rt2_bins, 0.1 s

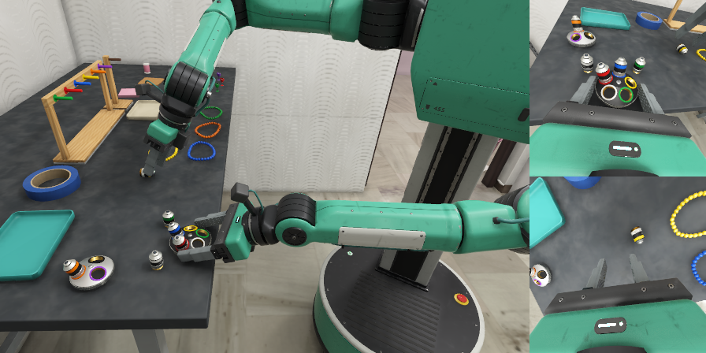R 493 -605 67, 25 -35 -90, -94 -31 -14, 43. L 589 -415 16, 32 -86 -40, -94 -35 1, 79. Camera 924 -87 471, -73 -39 -56, -50 87 4

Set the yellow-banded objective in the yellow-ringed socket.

0 121 119 128 112 129 141 151 128 128 128 128 128 128 93
